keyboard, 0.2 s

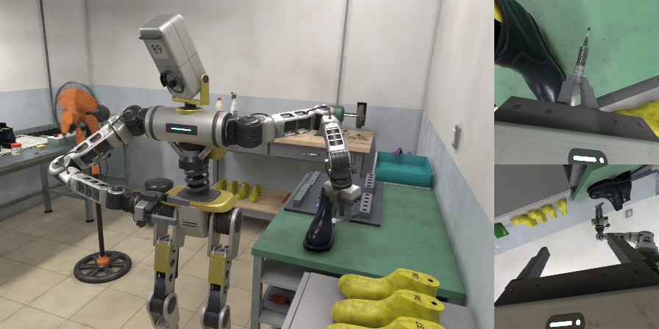R -192 477 1077, 98 10 -17, 18 -10 98, 110. L 338 502 1141, 22 96 16, 59 0 -81, 16. Base. Camera 624, 1 28 96, 100 -4 0

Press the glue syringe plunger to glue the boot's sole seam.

R> d2 s1 L> d5 w12 q1 x6 B 5 0 -0.6
